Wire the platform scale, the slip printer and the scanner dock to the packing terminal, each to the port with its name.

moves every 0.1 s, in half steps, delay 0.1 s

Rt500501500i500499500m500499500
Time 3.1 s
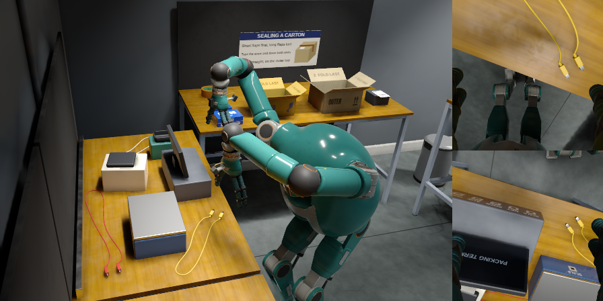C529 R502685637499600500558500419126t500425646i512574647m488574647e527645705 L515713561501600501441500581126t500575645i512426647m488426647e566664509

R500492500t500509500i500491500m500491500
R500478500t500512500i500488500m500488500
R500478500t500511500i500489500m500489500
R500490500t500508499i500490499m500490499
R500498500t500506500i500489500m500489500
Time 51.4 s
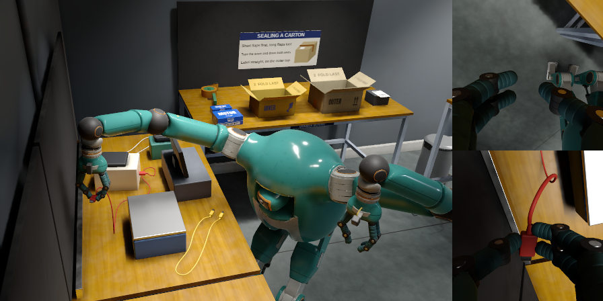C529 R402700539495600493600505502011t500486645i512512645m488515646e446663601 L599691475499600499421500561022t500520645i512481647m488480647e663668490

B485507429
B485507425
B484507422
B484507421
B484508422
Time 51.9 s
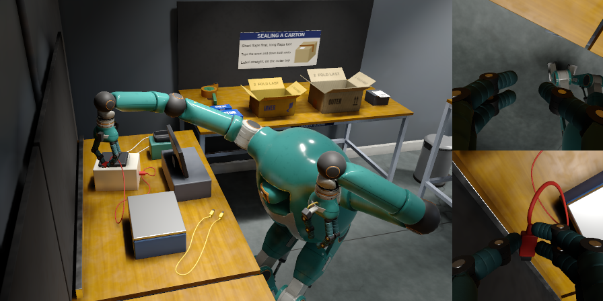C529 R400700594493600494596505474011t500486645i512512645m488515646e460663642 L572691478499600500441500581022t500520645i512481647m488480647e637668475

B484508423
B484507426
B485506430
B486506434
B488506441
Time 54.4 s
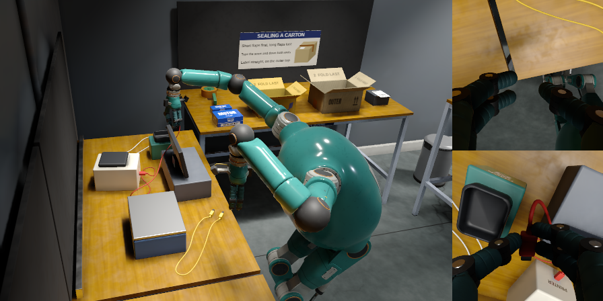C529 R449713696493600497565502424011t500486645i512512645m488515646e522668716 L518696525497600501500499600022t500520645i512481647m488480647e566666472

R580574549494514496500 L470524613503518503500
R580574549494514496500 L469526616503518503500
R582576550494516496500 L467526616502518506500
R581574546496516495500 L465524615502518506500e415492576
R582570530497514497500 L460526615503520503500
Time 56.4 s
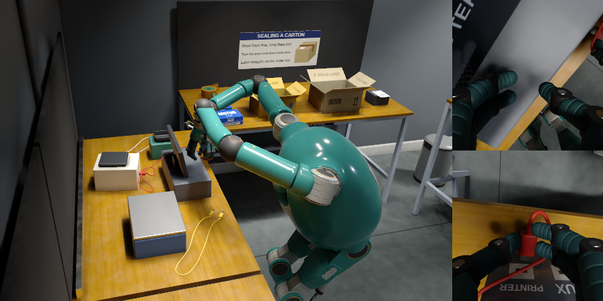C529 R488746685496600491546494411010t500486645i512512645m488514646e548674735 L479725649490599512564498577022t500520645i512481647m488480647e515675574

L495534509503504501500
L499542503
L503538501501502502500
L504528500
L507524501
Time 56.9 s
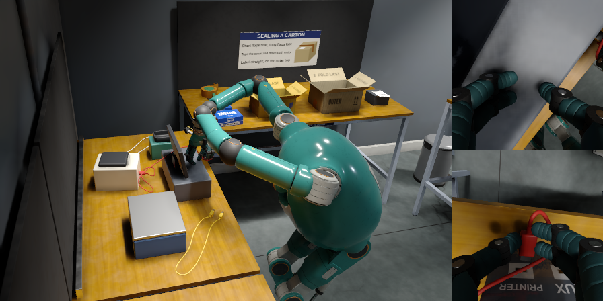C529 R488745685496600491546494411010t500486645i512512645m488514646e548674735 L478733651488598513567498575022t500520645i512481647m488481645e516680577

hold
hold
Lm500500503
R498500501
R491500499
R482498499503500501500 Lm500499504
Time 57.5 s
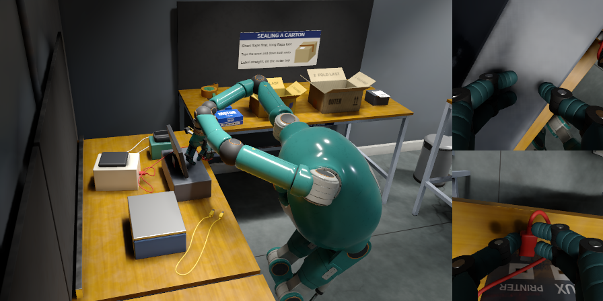C529 R488746685496600491546494411011t500486645i512512645m488514646e548674735 L478733651487598512567499575022t500520645i512481647m488481645e516680577

R480498500
R484500498
R488500498e488494492
R488500498 Lm500498504
R490498498
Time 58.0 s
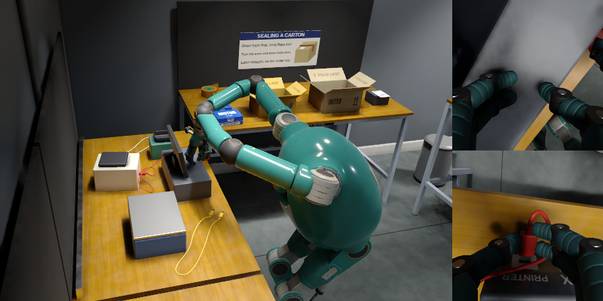C529 R484745684495600492546495411011t500486645i512512645m488514646e545674733 L478733651487598512567500574022t500520645i512481647m488481646e516680577

R493500499
R493500499
hold
Lm500498503
R496500500
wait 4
R488500498 Lm500497503
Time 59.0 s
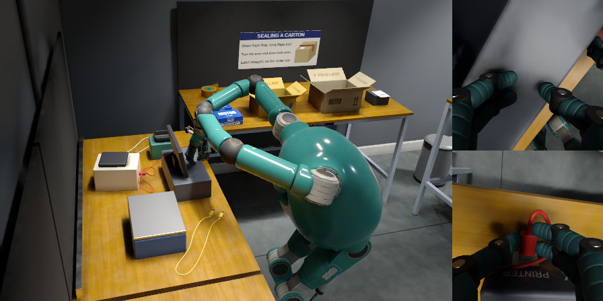C529 R483745684496600492546495411011t500486645i512512645m488514646e544674732 L478733652487598512567500574022t500520645i512481647m488481647e516680577

R479500496t500519491i500487495m500484494
R473500494t500528483i500479490m500476488
R471500493t500529483i500478490m500475488
R471500493i500478489
R466498491
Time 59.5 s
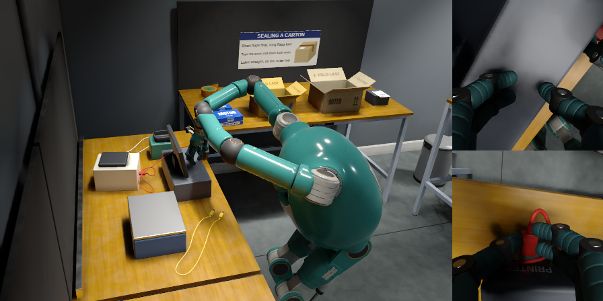C529 R481746684497600493546494411009t500488644i512512645m488515646e541674731 L478733652487598512567500574023t500520645i512481647m488480647e516680577

R466498491m500474488
R470498491 Lm500501501
R480498493
R487498495 Lm500502501
R489498494 Lm500502501
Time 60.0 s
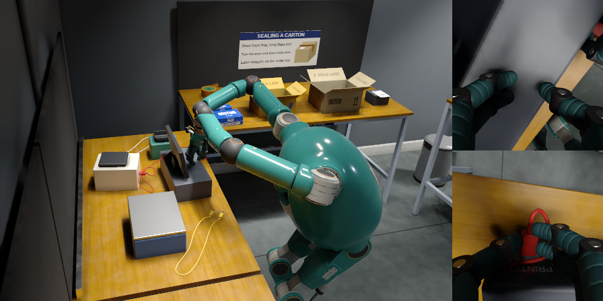C529 R479745684497600492546495411009t500488644i512512645m488515646e540674731 L478733652486598512567500574023t500520645i512481647m488479647e516680577

Lm500502502
Lm500502502
Lm500503502
R489500494 L504524500
R494500496 L503522501
R500500500 L503520501m500503502
R503500501 L503518501m500503502
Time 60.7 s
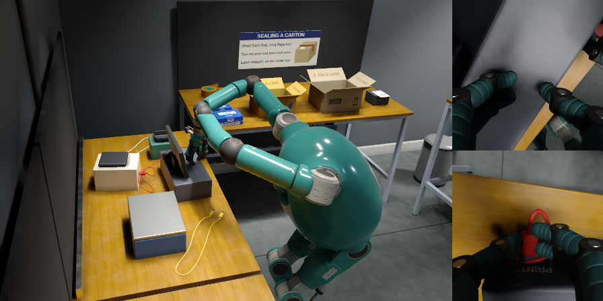C529 R480745684496600492546495411009t500487644i512511645m488514646e540674731 L478733651487598512567500574022t500520645i512481647m488480647e516680577

L503516503
R503500501
hold
L505516502m500501501
hold
hold
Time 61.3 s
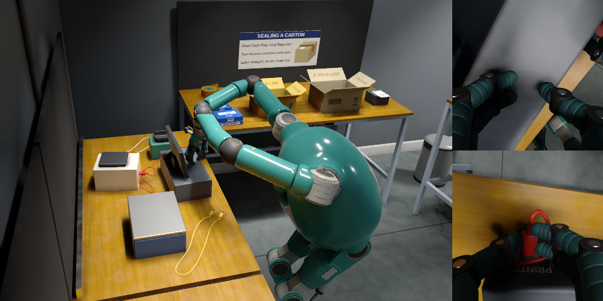C529 R480745684495600492546495411009t500487644i512511645m488514646e541674732 L477733651487598512567499575022t500520645i512481647m488481647e516680577

R503500501i500479490m500475488 L503508501m500501501
R501500502t500520489i500486494m500482492 L502498499
Rt500504497i500499499m500496497 L502490499
Rt500492501i500509501m500506500 L500480500m500501500
Rt500490502i500510502m500507501 L499470498m500499499
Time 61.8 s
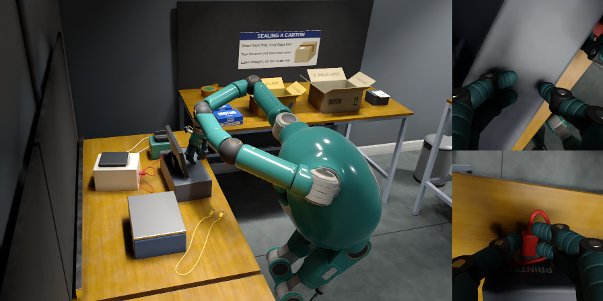C529 R480745684495600492546495411011t500486644i512512645m488516646e541674732 L478731651488599513567498574021t500520645i512481647m488482648e516680577

Rt500490502i500511502m500507501 L501466497
Rt500495501i500508501 L502478499m500499499
Rt500499500i500506501m500502500 L500494500
Ri500505501
hold
Ri500503501 L500500500
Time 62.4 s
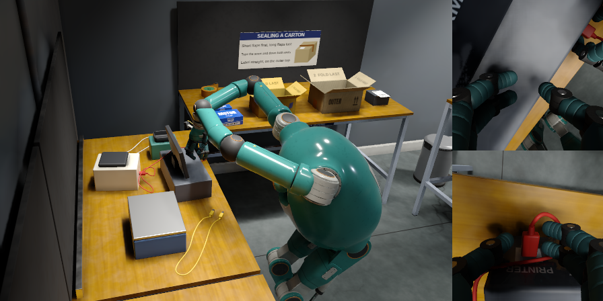C529 R480745684495600492546495411029t500477646i512524647m488522647e542674732 L478726651489599513567498575022t500520645i512481647m488481647e516676577

Ri500502500
R499502498i500501500
R498502496
Ri500500501
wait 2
R505478502i500500499 L500476496500496500500
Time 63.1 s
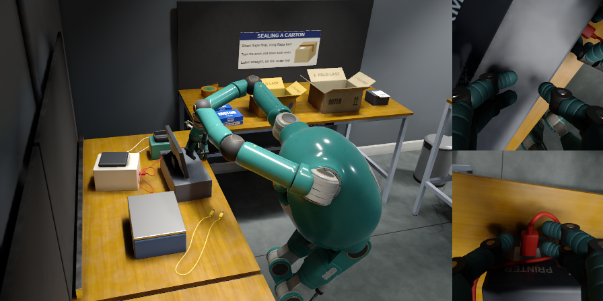C529 R480746684495600492546495411028t500477646i512523647m488522647e541674731 L478726651489599513567498575022t500520645i512481647m488481647e516676577

R508460503m500500499 L501454493499494498500
R507472501m500499500 L502464495e512464502
R503492501i500499500 L502490499500498500500e509468501
Le508474499
Le508478503
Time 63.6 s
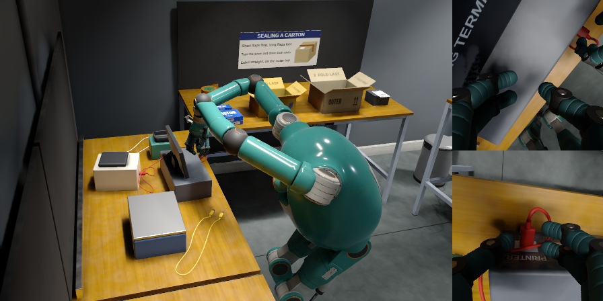C529 R481740684495600492546495411028t500477646i512522646m488521647e543673732 L478719650489599512564498577022t500520645i512481647m488481647e518670577

R503484497500502500500t500501500 L506488482499496498500e504468485
R505448491500508500500t500508497i500495498m500494498 L517462447499488498500e496448441
R509436475502518499500t500503500i500498500m500498500 L528450412499484498500
R510454448502534499500t500508498i500494499m500494499 L534460392498482496500
R513474429502548499500t500517493i500486495m500486495 L534474385498482494500
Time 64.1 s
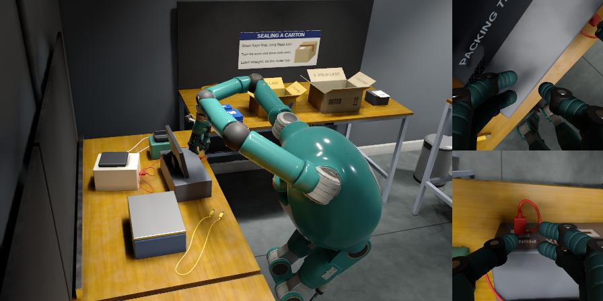C529 R482730680495600493536495407020t500482644i512519646m488518646e543671732 L483711636489599511557498582022t500520645i512481647m488481647e518658565

R514480420504554498500t500501500i500499500m500499500 L528480383498482494500
R515482418502558499500t500493503i500504502m500504502e449480463 L525482380498482494500
R514486416502560499500e450476459 L522484379498482494500
R514488416502558499500 L520482380498482494500e530484393
R514490416500558500500 L518482379498482496500e538486397
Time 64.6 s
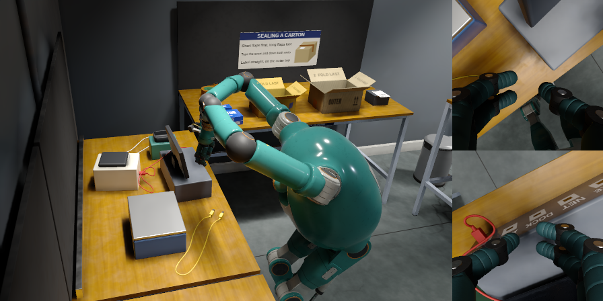C529 R486725657494600498484497401018t500482645i512517646m488517646e531667723 L491706603491599507541497591022t500520645i512481647m488481647e520651533

R514492422500554500500 L522480379498482496500e544492399
R512496432499546498500 L537482379498482494500e552496399
R509498446499538498500 L550482383496482495500e562498401
R507500460500528500500 L553482386496482495500e569502407
R505500467500524500500 L552482388498482496500
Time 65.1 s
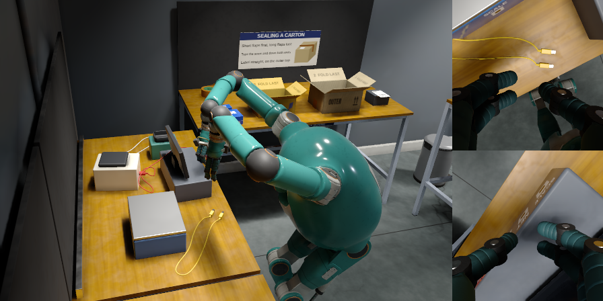C529 R490723638495600500444497417020t500481646i512518647m488517647e518661709 L501701570493600505525497597022t500520645i512481647m488481647e535649504

R505500465499524498500 L551482385498482494500
R507504456499530498500 L544482383496482495500
R509506444500538500500 L538482386496482495500
R511510434500548500500 L536482387498482496500e582528443
R513516425498554501500 L532482386498482496500e582528452
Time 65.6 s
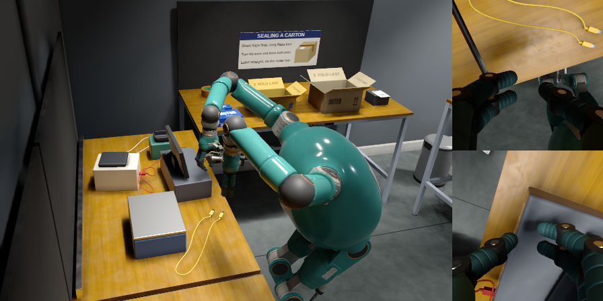C529 R492724625497600501421498438020t500481646i512518647m488517647e512659698 L514696538496600502507498600022t500520645i512481647m488481647e556655481

R513520425498554501500 L531482391496482495500e572530460
R512522432498550501500 L538482397496482495500
R509518450498538501500 L534486418498486496500
R506512473499522498500 L523492451498492496500
R501504491499510498500 L513496475497496499500
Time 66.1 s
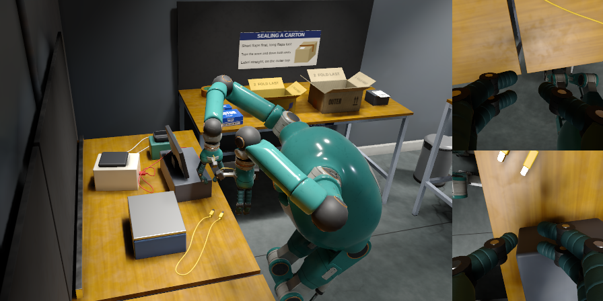C529 R495729608498600502403498477020t500481646i512518647m488517647e505657680 L524692512499600501492499600022t500520645i512481647m488481647e577663470

R500504496498504501500 L508498483
R502504495498504501500 L510498483499498498500
R501502493500504500500 L511498480499496498500
R501502493500506500500 L511498480
R501504493500506500500 L508496479500498500500
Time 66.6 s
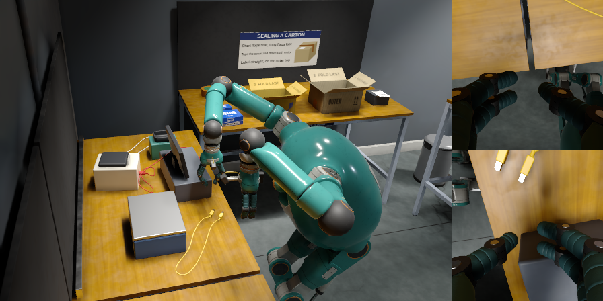C529 R496730606498600501402498482020t500481646i512518647m488517647e504658678 L527692507500600500490500599022t500520645i512481647m488481647e581666469

R501504493500504500500 L508496479500496500500
R502506488500508500500 L506498484
R502510480500516500500 L503500492
R504516470500524500500e496496469
R508524457498534501500e494498455
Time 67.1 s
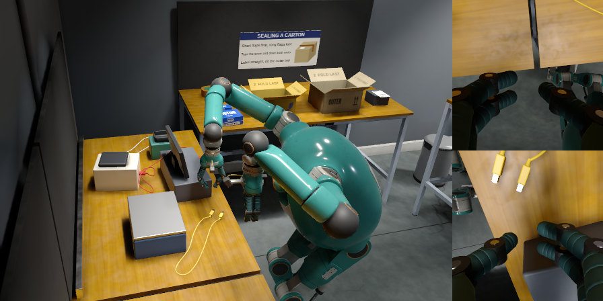C529 R496732602499600501400499493020t500481646i512518647m488517647e503658675 L529691503500600500488500599022t500520645i512481647m488481647e584667468

R509528450498540501500e492502447
R507530451497540499500
R507530460497536499500
R507528475500526500500 L501500502
R503520488500516500500
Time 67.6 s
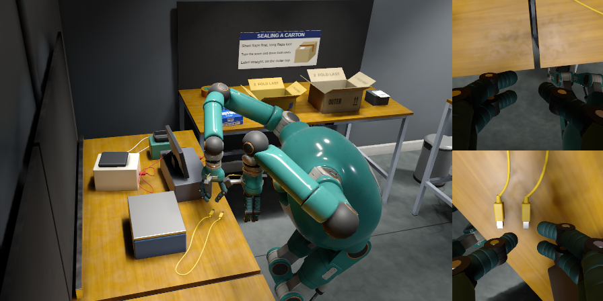C529 R498740590500600500404500528020t500481646i512518647m488517647e501659662 L529691503500600500488500599022t500520645i512481647m488481647e584667468

R500510496
hold
hold
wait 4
R500498500
hold
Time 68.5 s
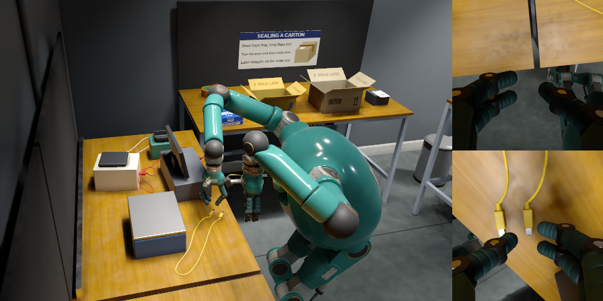C529 R499742589500600500405500532020t500481646i512518647m488517647e501661660 L529691503500600500488500599022t500520645i512481647m488481647e584667468

hold
hold
R502514495505500507500t500501500i500499500m500499500
R503526488511500510500t500505499i500497499m500496499
R505536481514500513500t500503500i500497500m500497500
R504540479515500515500t500503499i500497499m500497499
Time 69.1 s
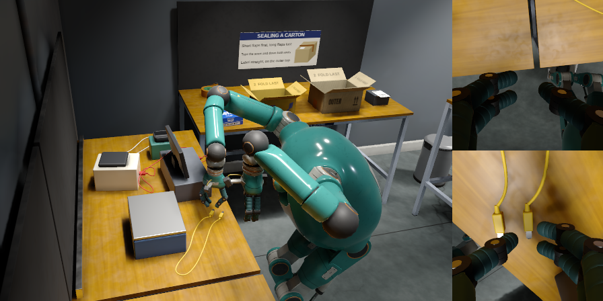C529 R499745588496600504405495532018t500482645i512517646m488516647e501661655 L529691503500600500488500599022t500520645i512481647m488481647e584667468

R502538484512500512500t500507497i500494498m500494498
R501530493507500506500t500501500i500499500m500499500
R501518497t500504499i500497499m500497499
Rt500507498i500495499m500495499
R496508502496500500500t500510496i500493497m500493498
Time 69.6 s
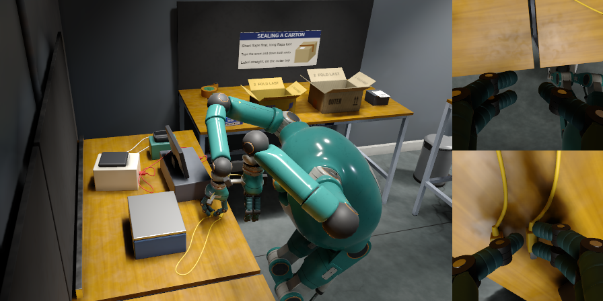C529 R499753585488598514406484531008t500487644i512513645m488512645e502663643 L529691503500600500488500599022t500520645i512481647m488481647e584667468

R493508503494498501500t500495502i500503501m500503502
R492508506492498497500i500505503m500506504
R490508507489498496500t500490504m500509505
R490510507490500498500i500502501m500511506
R490512507491500499500t500499501m500513507
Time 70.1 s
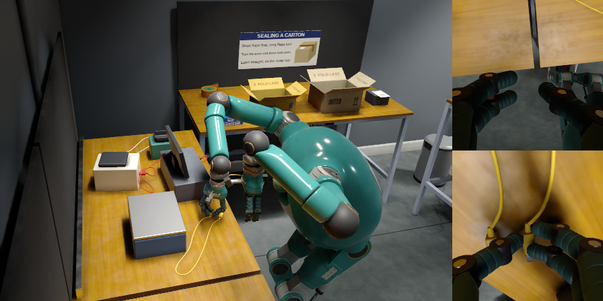C529 R498753585488599508406486531007t500486645i512513647m488506642e501664648 L529691503500600500488500599022t500520645i512481647m488481647e584667468

R490516507490498498500m500516507
R490520507491498495500t500501500m500517508e494510518
R494514502493500494500m500508503
R498512501498500494500t500503500i500497500m500495499
R498512501498500496500t500504499i500497499m500488496
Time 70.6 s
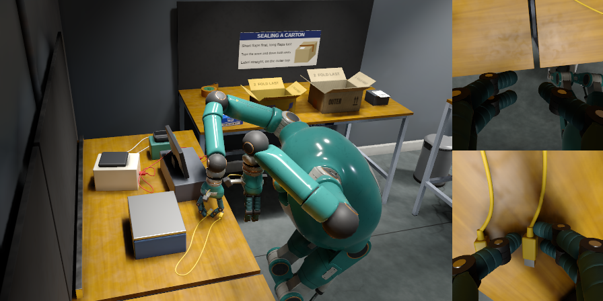C529 R496755586490600500405491531015t500486645i512514646m488522650e499665653 L529691503500600500488500599022t500520645i512481647m488481647e584667468

Rt500509496i500493497m500484494
Rt500512495i500490496m500483494
hold
hold
R498504501501492497500 L476506515501502502500
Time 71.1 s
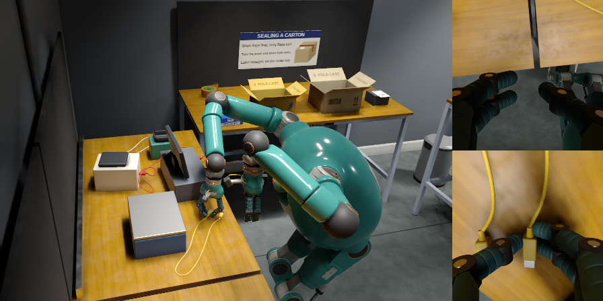C529 R496755586492600499405493531009t500488644i512512646m488515648e499666654 L529691503500600500488500599022t500520645i512481647m488481647e584667468

R498498501501482497500m500487495 L451516532503504501500
R498486501501470497500 L427524549503508501500
R497476499500462496500 L412528558503510503500
R496474495500452496500 L405530563504512505500
R492476492502446495500 L404532565505512507500
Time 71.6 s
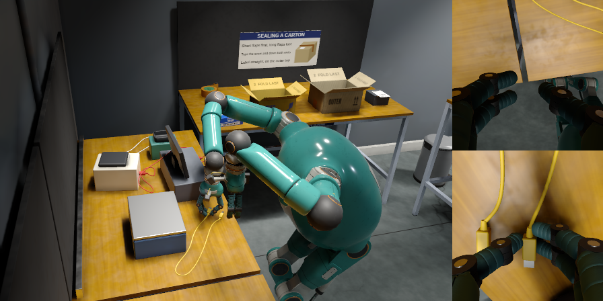C529 R495752586494600499401495511009t500488644i512512646m488515648e499666655 L514695512499600502493498600022t500520645i512481647m488481647e571663472

R491480489503444497500e500502496 L403532563503510507500e421484538
R490484487503442497500e500502489 L403532563502510506500e419486545
R489486485505442496500 L404532565504512505500e419492550
R488490483505442496500 L404532565505512507500
R488492481503442497500 L401532564505510507500
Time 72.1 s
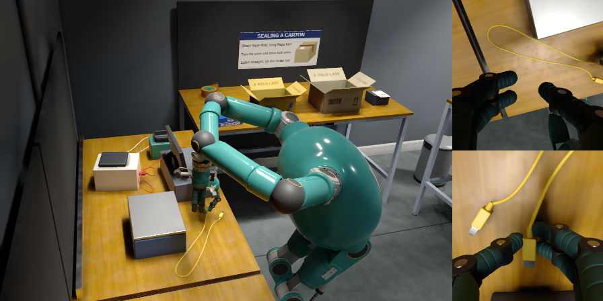C529 R493747583498600500409498458009t500488644i512512646m488515648e499667654 L487704530495600506504494600022t500520645i512481647m488481647e548659483

R487494480503442497500 L401532564504510505500
R485494480506442498500 L402532566502512506500
R485496480506442498500 L403532563503512507500
R484498478504442498500e503508472 L405532563505510507500e433522583
R483500477504442498500e504508470 L407534562504510505500e441524591
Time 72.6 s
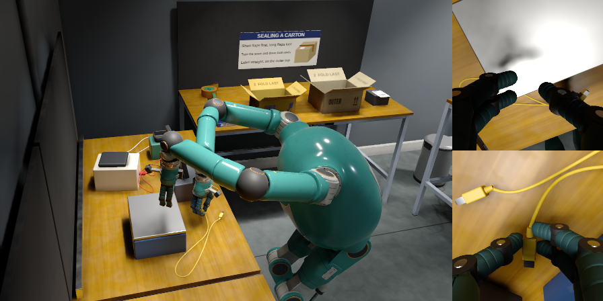C529 R489745578499600504445503416009t500488644i512512646m488515648e498672648 L460713548492599510515491599022t500520645i512481647m488481647e526664502

R484500478506442498500e503514471 L422534551502510506500
R484500478506442498500e503514472 L440534539502508506500
R483500477504444498500e504510470 L466530521
R485502476506446498500e504512470 L486528508501502502500
R487502480504452498500e505508472 L496534502
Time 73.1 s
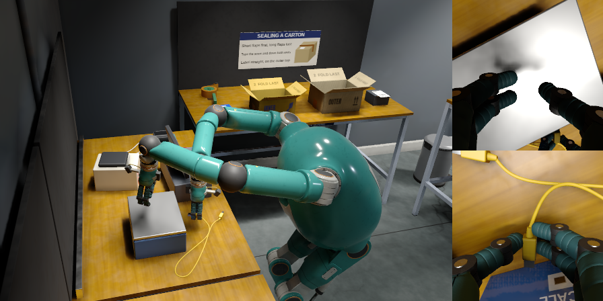C529 R484745572498600507497507400009t500488644i512512646m488515648e499675640 L441723560490599513522489597022t500520645i512481647m488481647e514671522

R488504483504460498500 L503546501501502502500
R490502487502468499500 L504540500
R494500492502478499500 L504526500
L503514501
L503512503m500498501
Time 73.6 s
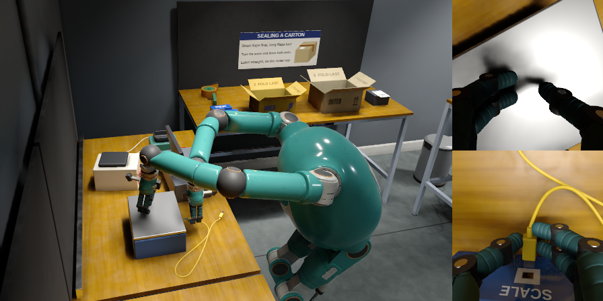C529 R482746567496599509532510406009t500488644i512512646m488515648e500677634 L441731560488598514524489597021t500520645i512481647m488482646e514675519

R498502501500500500500
Lm500497502
hold
R494498501500500496500
R487498501501500491500 Lm500497503
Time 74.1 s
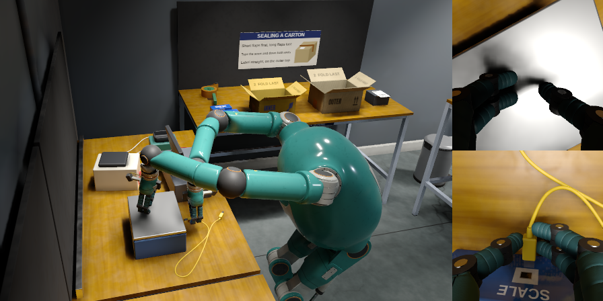C529 R482746567496599510533510406009t500488644i512512646m488515648e500677634 L441731560488598514524490597021t500520645i512481647m488482645e514675519

R483500501501500491500 Lm500496503
R482500499499500494500
R486500497
R489500496 Lm500495503
R490500498
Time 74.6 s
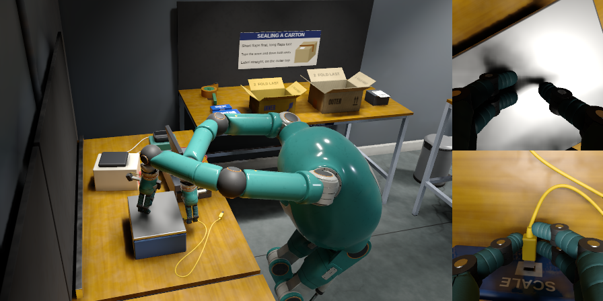C529 R478745567502600510533508406009t500488644i512512646m488515648e500680632 L441731560488598513524490597021t500520645i512481647m488482646e514675519

R491500499
hold
Lm500494503
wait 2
R490500498t500519491i500485494m500481492
R483500496t500528483i500477489m500473486 Lm500494503
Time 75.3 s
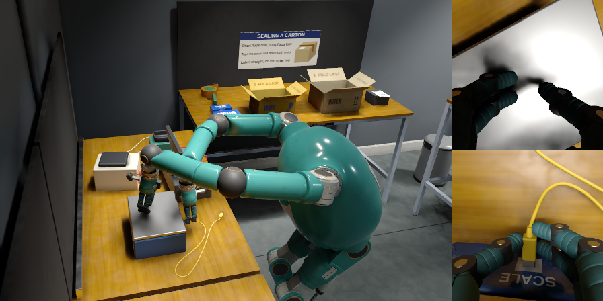C529 R477745567502600510533508406009t500488644i512512646m488515648e501680631 L441731560488598514524490597021t500520645i512481647m488482646e514675519

R479502496500500500500t500529482i500477488m500472486
R476500495
R473498492 Lm500494502
R468498492i500476488m500472486
R466498493
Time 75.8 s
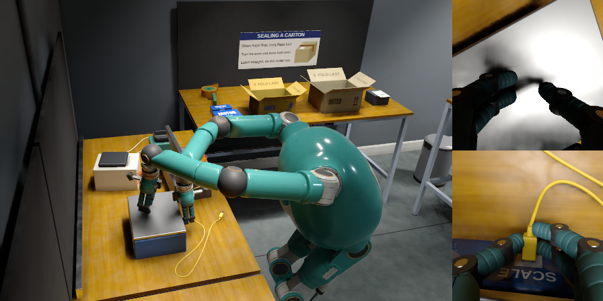C529 R475746567503599510534508406007t500489644i512512646m488514647e502682628 L442730561488598513524490597022t500520645i512481647m488481647e514675520

R466498491
R466496493
R472496495 Lm500496502
R480496498 Lm500497502
R487496501
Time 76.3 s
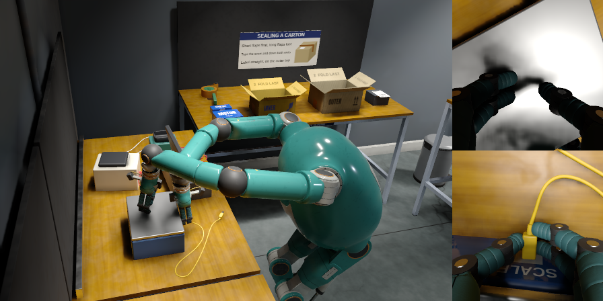C529 R472746566504599510534508406007t500489644i512512646m488514647e503683626 L442730561488598513524490597023t500520645i512481647m488479647e514675519

R490496502
hold
R491496499 Lm500497501
hold
hold
R496498500 L499512498
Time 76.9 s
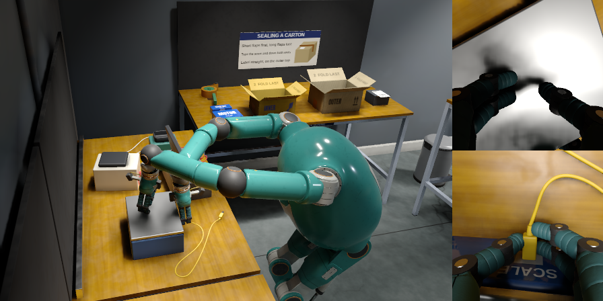C529 R472746566503599510534508406007t500489644i512512646m488514647e502683627 L441731560488598513524490597022t500520645i512481647m488480646e514675519

R498498501 L497510497m500497502
R500498500 L497508499
R503498501 L498506501
hold
Lm500494503
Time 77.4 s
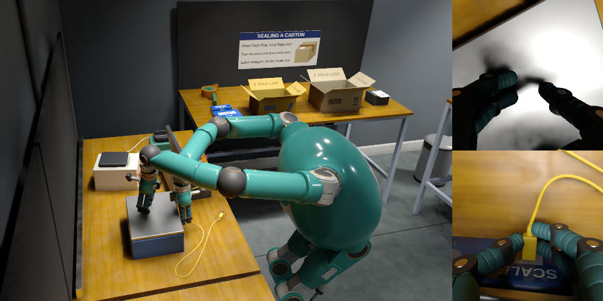C529 R472746566502600509533508406007t500489644i512511646m488514647e502682628 L441731560489598514524489597021t500520645i512481647m488483646e514675520

hold
Lm500493503
L499506498
hold
Ri500477488 Lm500492502
Rt500523487i500482491m500478489 L499502498
Rt500507496i500495497m500491495 L498494496
R496498500t500493501i500506500m500503499 L498486496m500492502
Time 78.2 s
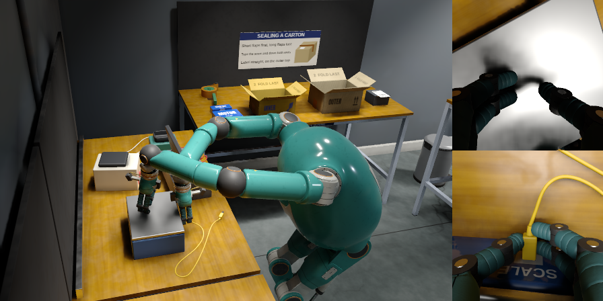C529 R473746566502600509534508406007t500489644i512512646m488514647e502682628 L441730560489598514524489597022t500520645i512481647m488480647e514675520

Rt500490502i500509501m500506500 L499478498m500497500
Rt500490502i500509501m500506500 L500470500m500504499
Rt500496501i500505501m500503500 L500466500m500506498
R507492501500508500500t500501500i500500501 L502458499500498500500
R513478501500516500500i500498500e501480508 L507450497497496499500
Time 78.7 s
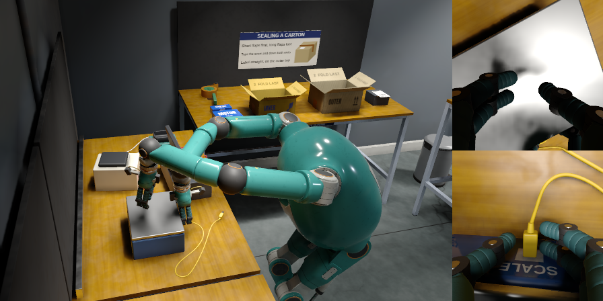C529 R472745566502600510533508406024t500479646i512521647m488520647e502682628 L441723560489598514524489597023t500520645i512481647m488479647e514672521

R532474504500526500500m500499500e498472516 L527442482497494497500
R553480508498536501500m500498500e493468529 L551436467497490497500
R578486510499546503500i500499500 L574446449497488497500
R597492513499554503500 L588462441498490494500
R607496515498558501500 L595472437498490494500
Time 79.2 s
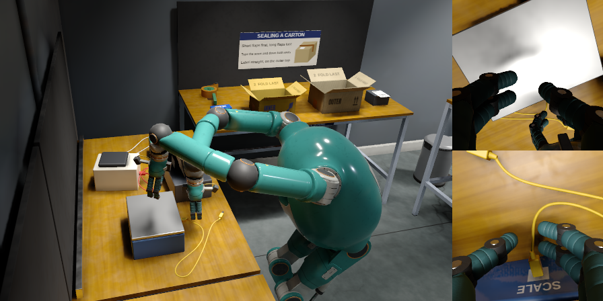C529 R487740568504600508500508400021t500481646i512519647m488518647e501675634 L454708551490599510516492598022t500520645i512481647m488481647e521663511

R607500515496558502500e502464530 L595476437498490494500
R597500513498552501500 L597478437498490494500
R584500512500544500500 L597478437496490495500
R564500507500534500500 L594478436496490495500e579490440
R544500507498526501500 L594478436497490493500
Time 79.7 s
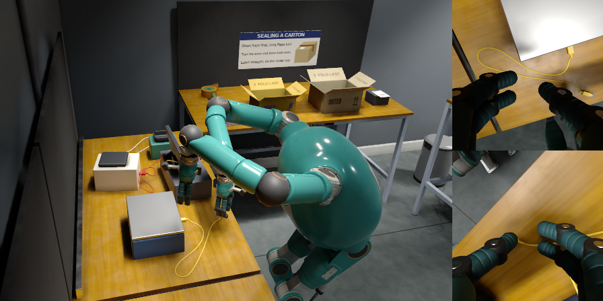C529 R513740571505600504455505411020t500481646i512518647m488518647e501666641 L481701534492600506506494600022t500520645i512481647m488481647e541659489

R526500504500514500500 L597478437497488493500
L595478437498490494500
L594478436496490495500
L595478437496490495500
L593480438498490494500
